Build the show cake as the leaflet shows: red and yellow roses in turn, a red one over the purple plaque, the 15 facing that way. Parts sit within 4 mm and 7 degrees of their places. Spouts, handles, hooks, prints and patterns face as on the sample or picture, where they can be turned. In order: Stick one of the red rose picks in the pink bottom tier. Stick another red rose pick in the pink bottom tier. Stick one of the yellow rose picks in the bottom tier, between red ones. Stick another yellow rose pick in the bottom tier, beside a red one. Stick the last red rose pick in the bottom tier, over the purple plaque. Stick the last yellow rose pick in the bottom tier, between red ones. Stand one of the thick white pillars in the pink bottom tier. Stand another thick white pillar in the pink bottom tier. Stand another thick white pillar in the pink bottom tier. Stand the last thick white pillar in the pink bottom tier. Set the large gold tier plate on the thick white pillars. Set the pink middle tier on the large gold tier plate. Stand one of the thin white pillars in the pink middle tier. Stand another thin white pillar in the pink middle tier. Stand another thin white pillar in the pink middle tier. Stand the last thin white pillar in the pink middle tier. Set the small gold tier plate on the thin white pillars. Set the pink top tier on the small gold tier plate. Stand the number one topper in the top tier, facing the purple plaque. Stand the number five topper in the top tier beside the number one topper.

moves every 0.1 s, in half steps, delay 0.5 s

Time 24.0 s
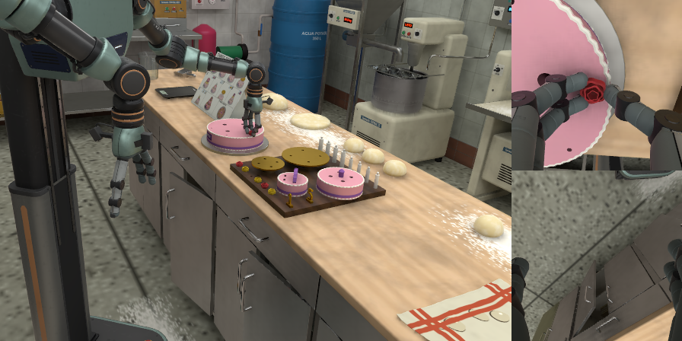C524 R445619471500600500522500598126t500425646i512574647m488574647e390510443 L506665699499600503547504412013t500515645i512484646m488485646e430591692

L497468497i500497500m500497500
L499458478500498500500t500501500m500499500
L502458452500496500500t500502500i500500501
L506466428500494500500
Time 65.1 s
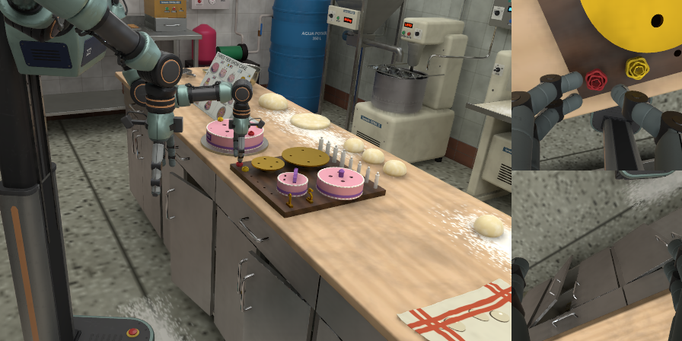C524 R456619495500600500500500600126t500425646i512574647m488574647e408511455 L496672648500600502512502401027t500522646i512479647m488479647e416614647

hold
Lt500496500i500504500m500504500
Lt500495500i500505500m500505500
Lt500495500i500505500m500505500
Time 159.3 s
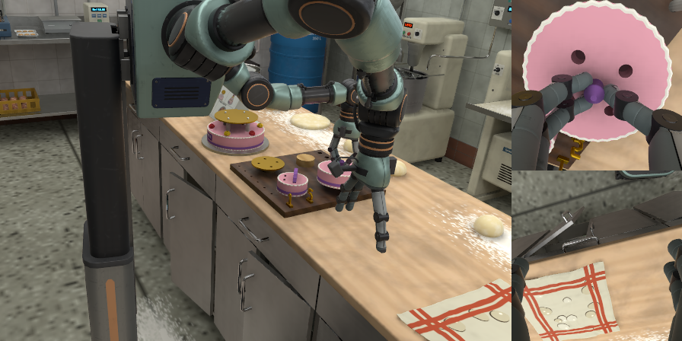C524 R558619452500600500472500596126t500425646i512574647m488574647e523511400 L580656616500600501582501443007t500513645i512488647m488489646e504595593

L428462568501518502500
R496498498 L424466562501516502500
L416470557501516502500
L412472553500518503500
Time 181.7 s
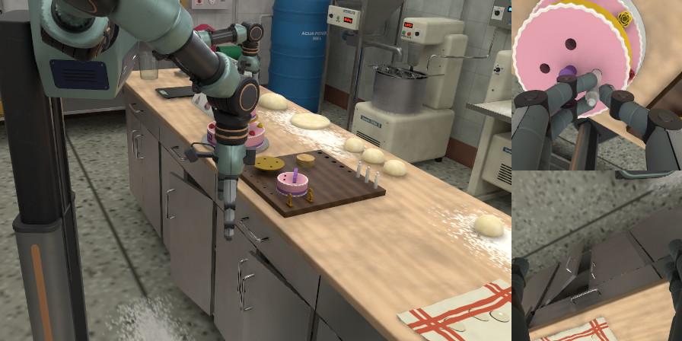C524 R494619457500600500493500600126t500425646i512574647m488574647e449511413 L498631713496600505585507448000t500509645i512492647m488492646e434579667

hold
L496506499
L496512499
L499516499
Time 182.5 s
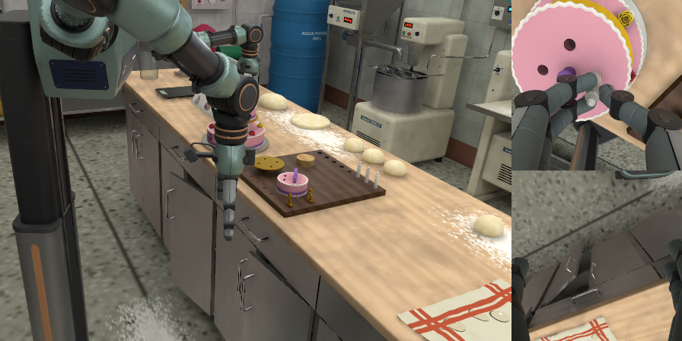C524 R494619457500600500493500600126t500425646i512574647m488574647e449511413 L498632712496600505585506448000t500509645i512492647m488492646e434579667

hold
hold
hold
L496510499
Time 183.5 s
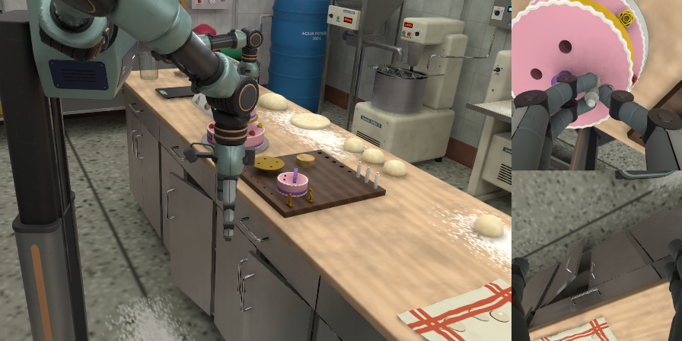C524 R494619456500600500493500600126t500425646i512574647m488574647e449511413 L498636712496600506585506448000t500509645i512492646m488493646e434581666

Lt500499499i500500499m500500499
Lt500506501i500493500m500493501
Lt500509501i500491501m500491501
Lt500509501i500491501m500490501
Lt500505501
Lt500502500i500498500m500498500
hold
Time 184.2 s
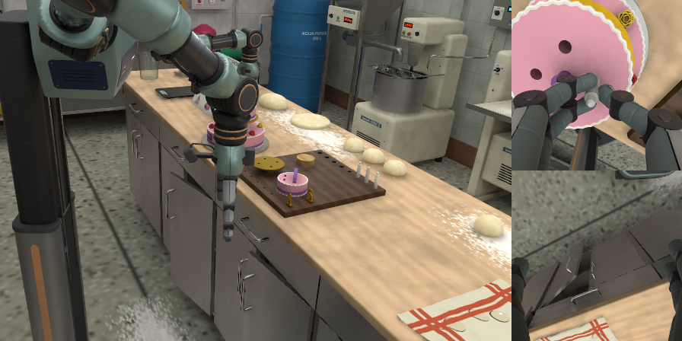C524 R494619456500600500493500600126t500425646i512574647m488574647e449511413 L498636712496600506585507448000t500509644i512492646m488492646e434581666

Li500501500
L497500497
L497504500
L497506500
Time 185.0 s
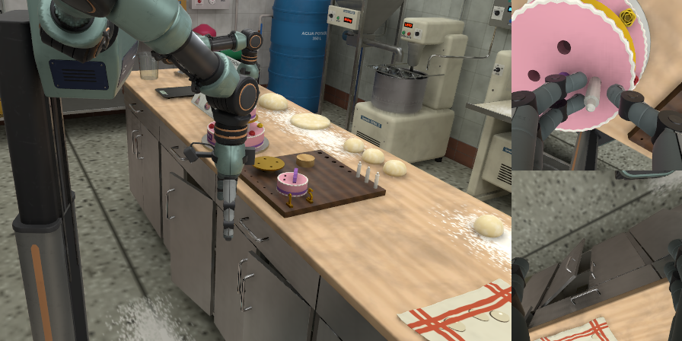C524 R494619457500600500493500600126t500425646i512574647m488574647e449511413 L498638712496600505585507448019t500518645i512483647m488483646e434581666

L499488499
L497478500
L497468500
L496460499500502500500
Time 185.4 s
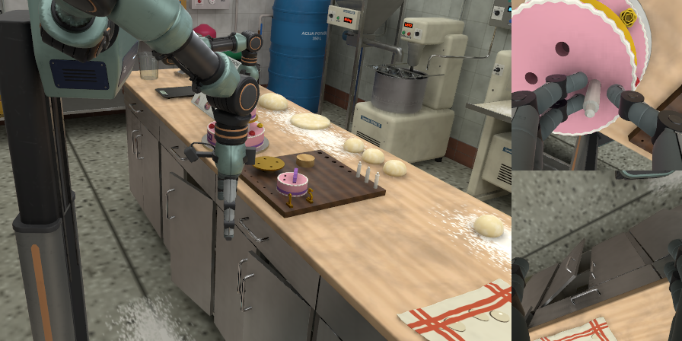C524 R494619457500600500493500600126t500425646i512574647m488574647e449511413 L498639713495600505585507448018t500518645i512483647m488483646e434582665

L499446501499508499500
L502442507499516499500
L513462525497526497500
L524496537494534498500
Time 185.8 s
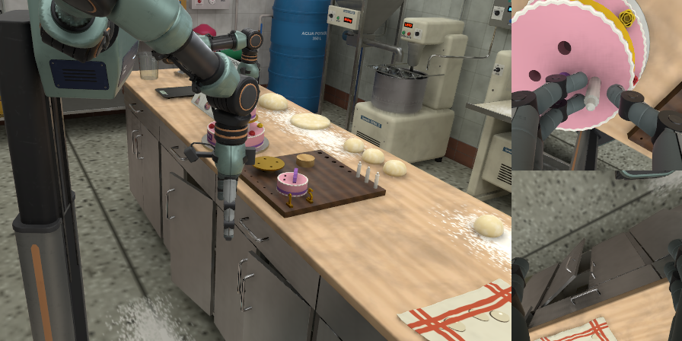C524 R494619457500600500493500600126t500425646i512574647m488574647e449511413 L498636713496600505585506448018t500518645i512483647m488483646e434581666

L523528534494536498500
L519546524497534497500
L509546514499528499500
L500534506499522499500
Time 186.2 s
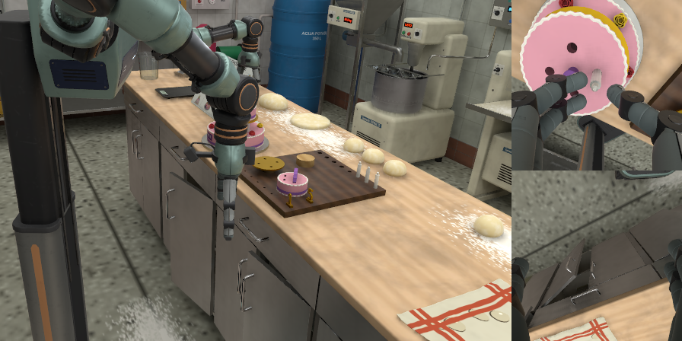C524 R494619457500600500493500600126t500425646i512574647m488574647e449511413 L499626714497600505580505441018t500518645i512483647m488483646e434577668

L496516502
L496504499501504499500
hold
hold
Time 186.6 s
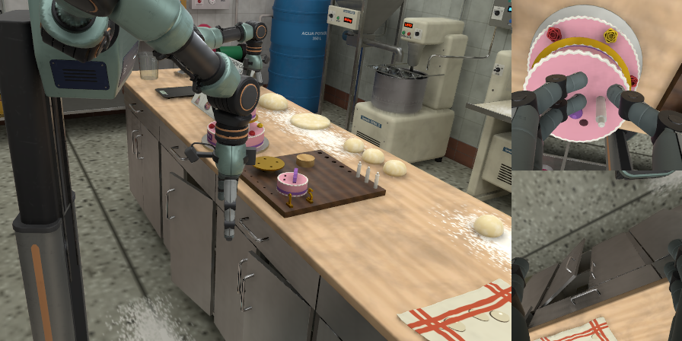C524 R494619457500600500493500600126t500425646i512574647m488574647e449511413 L504633721500600501563501422018t500518645i512483647m488483646e446573665

B500500499
B502502493
B504505482
B507509469
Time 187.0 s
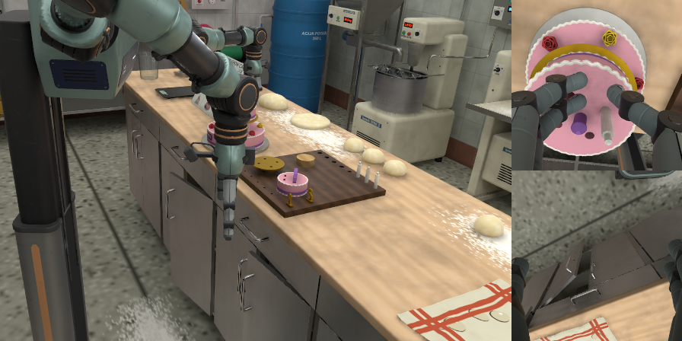C524 R494619457500600500493500600126t500425646i512574647m488574647e449511413 L504636722500600500556500417018t500518645i512483647m488483646e450571664

B510512456
B513515446
B516517437
B517518432
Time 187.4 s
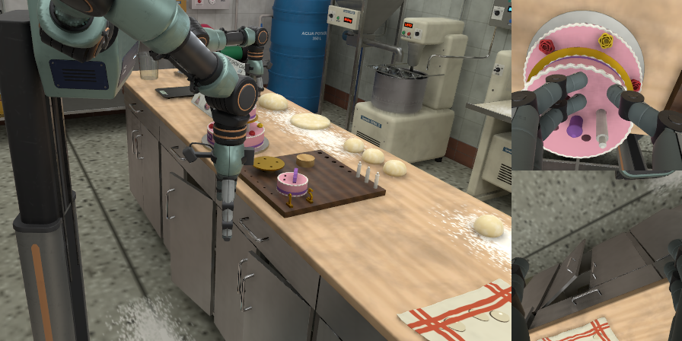C524 R493619456500600500494500600126t500425646i512574647m488574647e448511413 L507636720500600500555500417018t500518645i512483647m488483646e451572663

B518519426
B517519426
B517519427
B517518429
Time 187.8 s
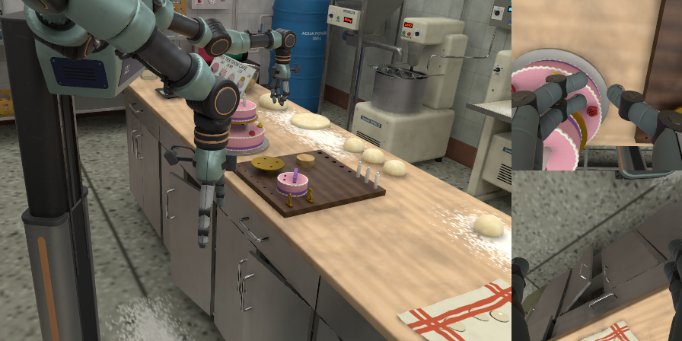C524 R484619449500600500508500600126t500425646i512574647m488574647e436511413 L536636709500600500543500410018t500518645i512483647m488483646e470571661

B515516437
B514515443
B511513454
L496496499 B508509465
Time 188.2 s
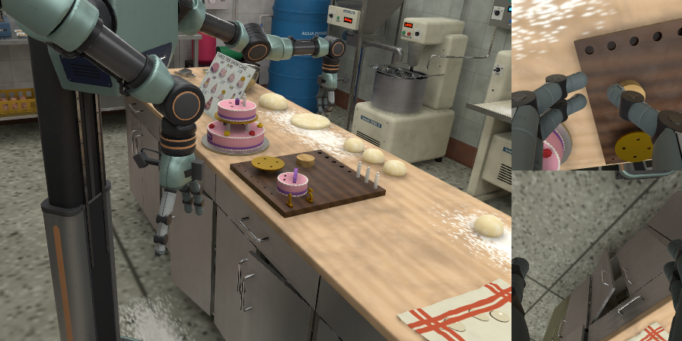C524 R470619441500600500530500595126t500425646i512574647m488574647e415511416 L578637682500600500521500402018t500518645i512483647m488483646e502572651

B505506478
hold
hold
hold
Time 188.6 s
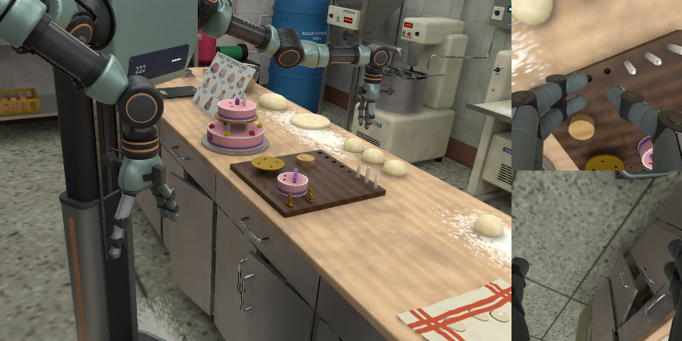C524 R457619436500600500547500588126t500425646i512574647m488574647e396511423 L608636654500600500503500400018t500518645i512483647m488483646e528572636

hold
hold
hold
hold
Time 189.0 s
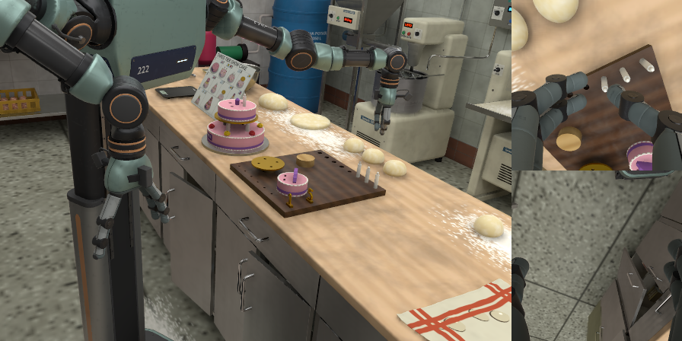C524 R453619435500600500552500585126t500425646i512574647m488574647e390511426 L616636644500600500498500400018t500518645i512483647m488483646e537572629

hold
hold
hold
L486510495
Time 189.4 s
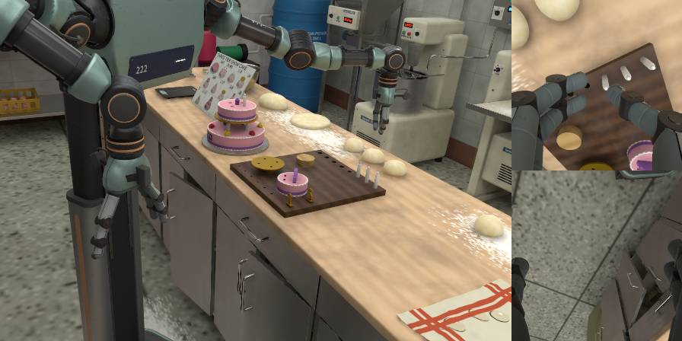C524 R452619435500600500552500585126t500425646i512574647m488574647e391511426 L615636644500600500498500400018t500518645i512483647m488483646e537571629

L475526487
L460542480
L446556474500502500500
L446564476
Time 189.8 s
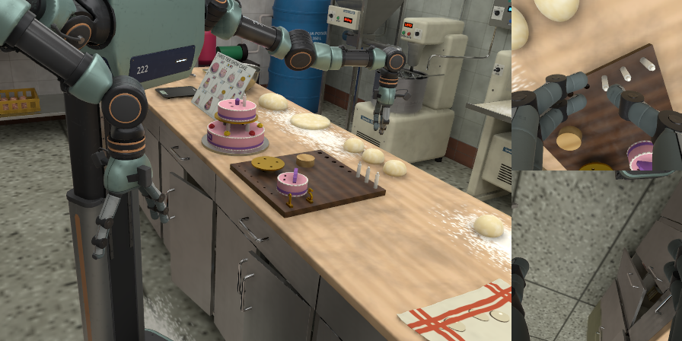C524 R452619435500600500552500585126t500425646i512574647m488574647e390511426 L615636644500600500498500400018t500518645i512483647m488483646e537572629

L458566480
L473556485
L489538493
L496522498
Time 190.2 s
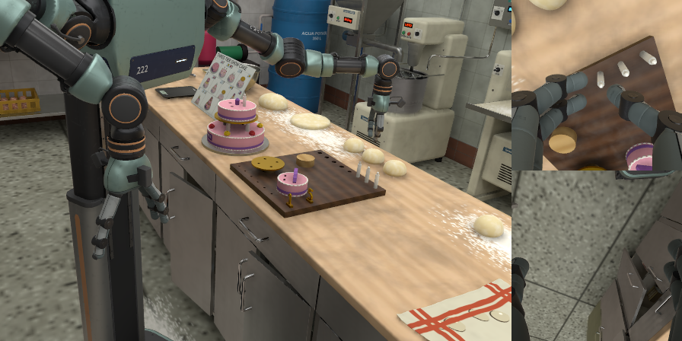C524 R453619435500600500552500585126t500425646i512574647m488574647e390511426 L609644641500600501497501400018t500518645i512483647m488483646e531579633

hold
hold
hold
hold
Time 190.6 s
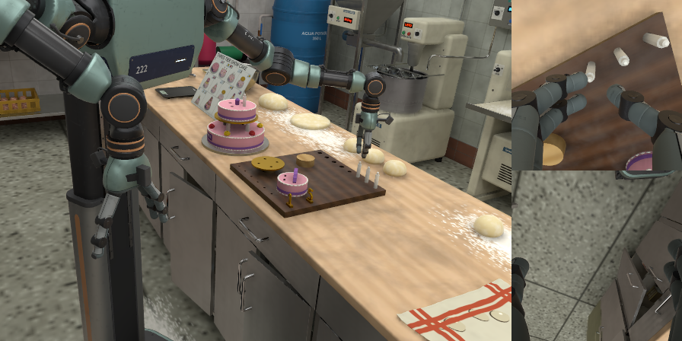C524 R452619435500600500552500585126t500425646i512574647m488574647e391511426 L602657637500600501497501400018t500518645i512483647m488483646e523587638

hold
L495508506
L493522509
L493534507
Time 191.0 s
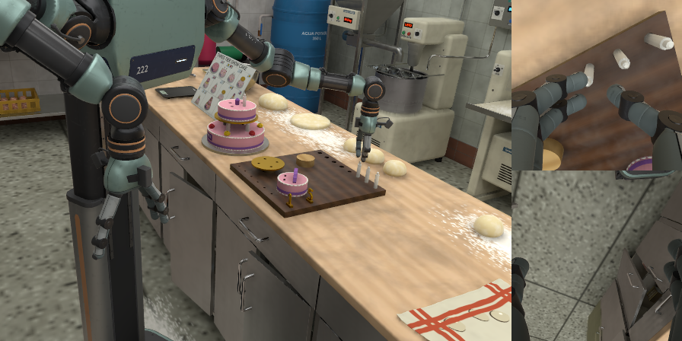C524 R452619435500600500552500585126t500425646i512574647m488574647e391511426 L602659637500600500497500400018t500518645i512483647m488483646e523588636

L496538504
L498532502
L498524500
L498510500
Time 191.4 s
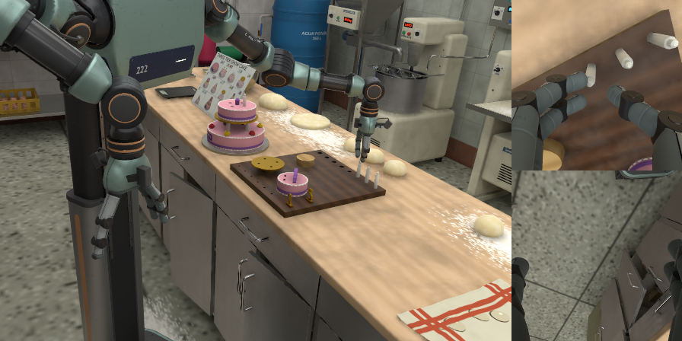C524 R452619435500600500552500585126t500425646i512574647m488574647e391511426 L601660638500600500497500400018t500518645i512483647m488483646e523588636

hold
hold
L496498502t500496500i500504500m500504500
Lt500495500i500505500
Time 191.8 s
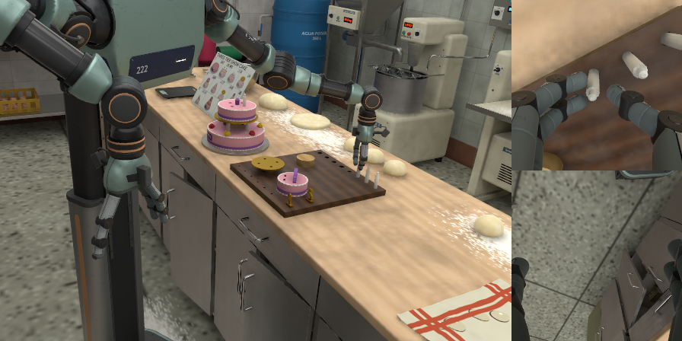C524 R452619435500600500552500585126t500425646i512574647m488574647e391511426 L601668639500600500497500400018t500518645i512483647m488483646e524589633

Lt500495500i500505500m500505500
Lt500495500i500505500m500505500
Lt500495500i500505500m500505500
L498496500498500500500t500495500i500505500m500505500
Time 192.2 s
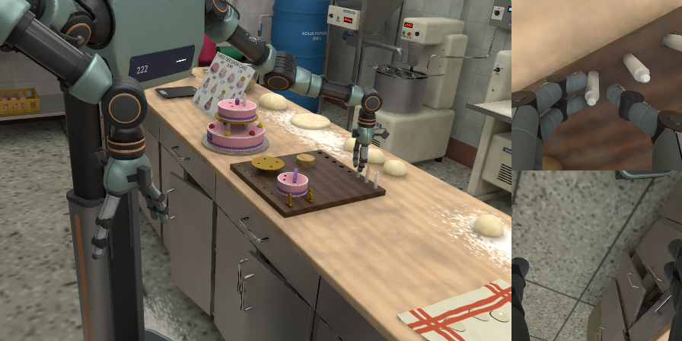C524 R452619435500600500552500585126t500425646i512574647m488574647e391511426 L601669639500600500497500400018t500518645i512483647m488483646e524589632

L498484500t500500499i500501500m500505500
L498470502t500501499m500505500
L496452502502498500500t500496498i500504498m500502499
L496438500502496500500t500491498i500507498m500504498
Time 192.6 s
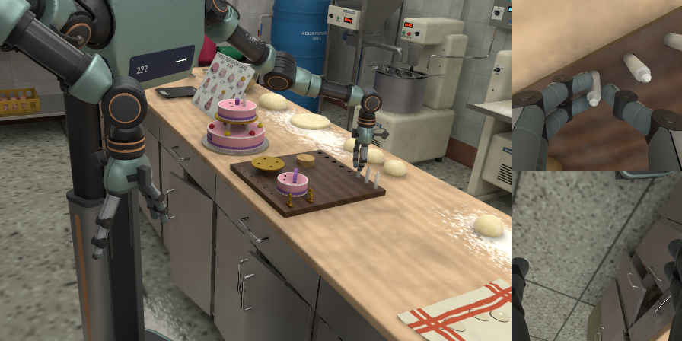C524 R452619435500600500552500585126t500425646i512574647m488574647e391511426 L601669639500600500497500400006t500512646i512489647m488489646e524589632

L498418500502492500500t500489497i500508497m500505497
L500402500502490500500
L500396500502490500500t500491496
L500392500502488500500t500490496i500508497m500507497
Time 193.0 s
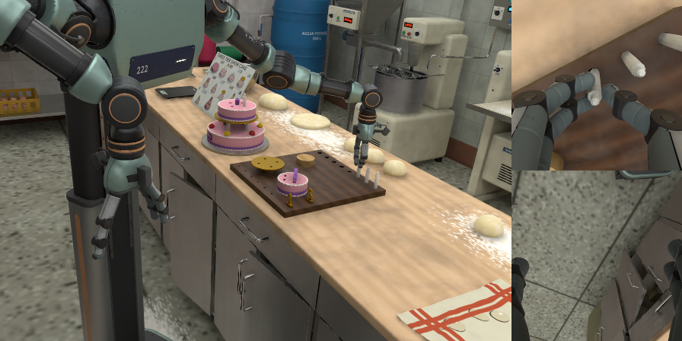C524 R452619435500600500552500585126t500425646i512574647m488574647e391511426 L601665639500600500497500400005t500513646i512490647m488492647e524589634

L502398498502488500500t500489495i500509496
L504402498504490500500m500508496
L504418498502492500500
L504440498502494502500
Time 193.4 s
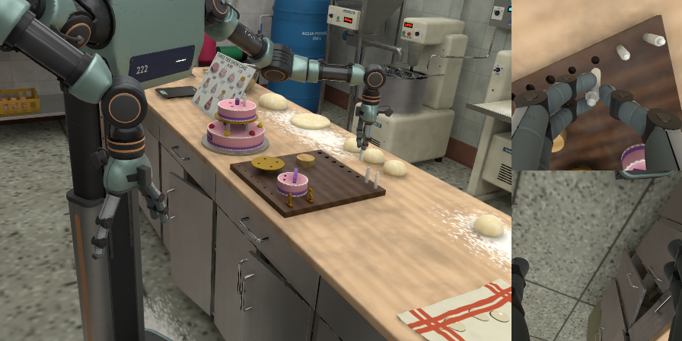C524 R452619435500600500552500585126t500425646i512574647m488574647e391511426 L601647639500600502503502400001t500509646i512492647m488492647e522585641

L502468498
hold
hold
L496498502
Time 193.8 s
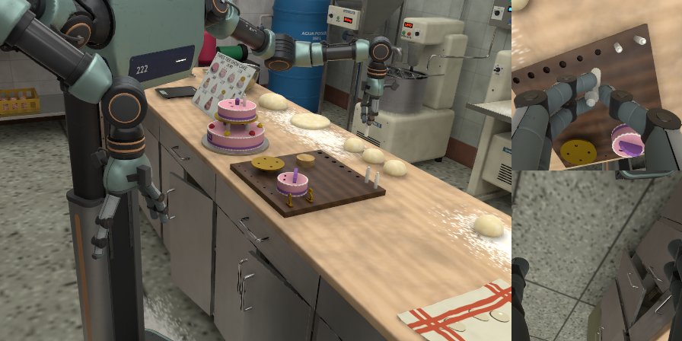C524 R452619435500600500552500585126t500425646i512574647m488574647e391511426 L603625638500600505511504401000t500509645i512492647m488492646e524577646

B500500501
B498499507
B494498518
B490496532
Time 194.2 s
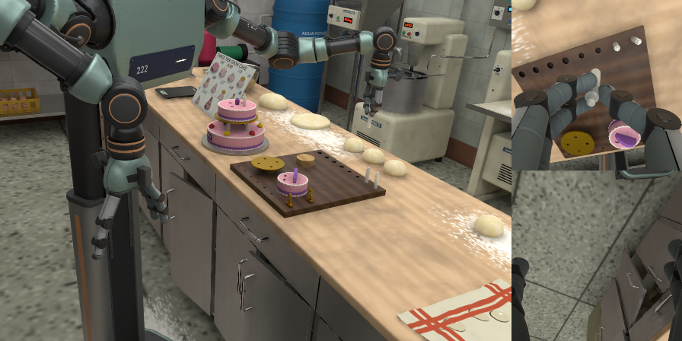C524 R452619435500600500552500585126t500425646i512574647m488574647e391511426 L604620638499600505513505401000t500509645i512492647m488492646e526575644

B486494544
B483492555
L493496503498500498500 B481491562
B479490570
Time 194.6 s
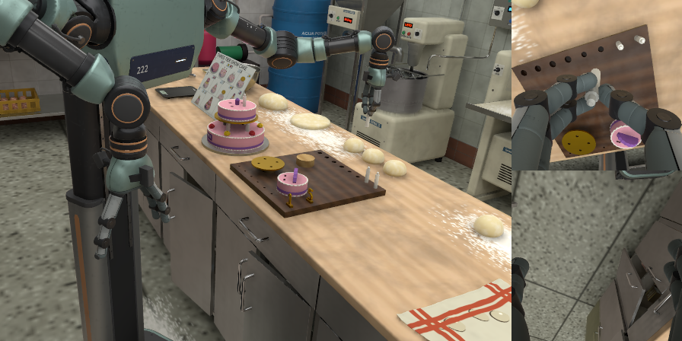C524 R454619436500600500551500586126t500425646i512574647m488574647e391511426 L602620641499600505514505401000t500509645i512492647m488492646e525575645

B478490572
B478490573
B479490573
B480490569
